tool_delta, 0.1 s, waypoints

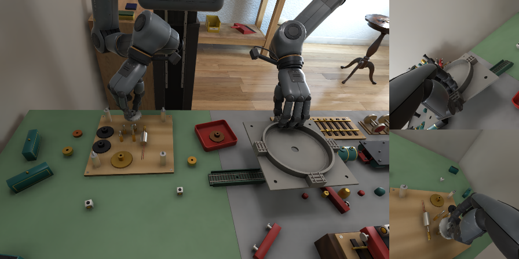R -145 419 476, -1 100 1, -63 0 -78, 1, tips 16 34 124, 25 59 125, 6 45 63, -13 42 57. L 270 386 435, 3 97 -25, -10 25 96, 20, tips 16 -26 123, 25 -62 125, 6 -62 124, -14 -67 121. Base. Camera 510, 6 71 70, 100 -9 0

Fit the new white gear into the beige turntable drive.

R499500523500500500499t504511497i499490496m500500500r500501499 L500500498501499500485t505462484i498522490m500514493r501507498 B500500500
